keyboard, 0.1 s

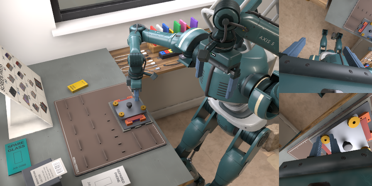R -28 873 1033, 0 100 0, 2 0 -100, 24. L 207 500 647, 0 100 0, -56 0 83, 110. Base. Camera 936, -1 64 77, 100 2 0

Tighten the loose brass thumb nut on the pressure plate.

R> e13 x3
